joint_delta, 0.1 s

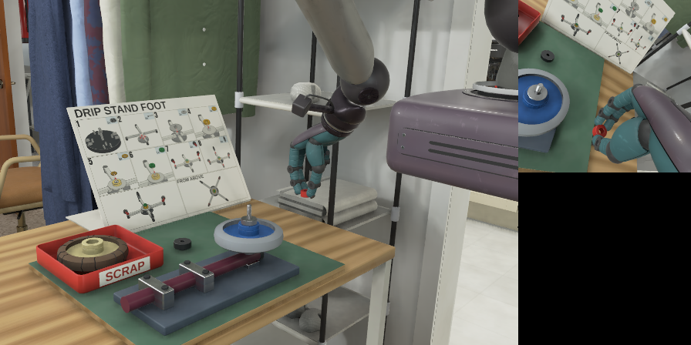R joints -40 67 -49 132 -29 -48 67, 434 -44 163, 0 0 -100, 98 -19 0, 12, tips 15 33 124, 24 60 126, 6 60 125, -9 41 58, -21 40 53. Torso joints 887. Camera -183 664 447, 70 -66 -26, -68 -73 3

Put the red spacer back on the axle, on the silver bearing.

R449457497478448528488488t501512496i499493498m500494497r500501499l500501499
